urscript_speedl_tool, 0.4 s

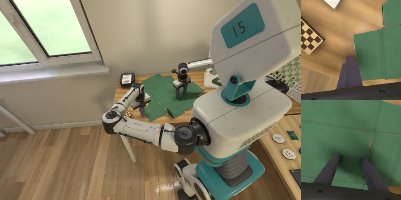R 159 873 822, 0 100 0, 85 0 53, 58. L -135 864 651, -1 100 -1, 85 2 52, 0. Base. Camera 1648, -7 74 67, 100 9 0

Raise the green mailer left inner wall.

speedl(in_tool([0.000, 0.000, 0.000, 0.00, 0.00, 0.00]), a=5) # right
rq_move(139) # right
speedl(in_tool([0.000, 0.003, 0.024, 0.00, 0.00, 0.00]), a=5) # left
rq_move(255) # left
set_base([0.000, 0.000, 0.000])
